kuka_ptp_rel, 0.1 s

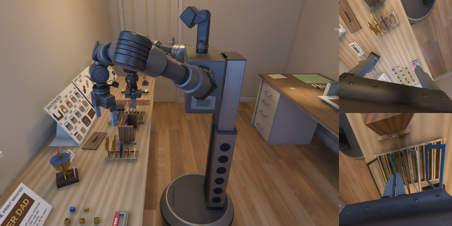R joints 100 33 -123 110 -61 -1 -109, 481 -254 121, 0 0 -100, 100 6 0, 5. L joints 130 41 -124 112 -74 25 -153, 485 321 339, 0 0 -100, -77 63 0, 110. Torso joints 754. Base. Camera 187 1109 793, 2 -88 -47, -100 -3 1

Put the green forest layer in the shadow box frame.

R: GRIP(0.0)
L: PTP_REL {A1 -0.02, A2 -0.01, A3 -0.01, A4 -0.05, A5 0.00, A6 0.00, A7 -0.04}
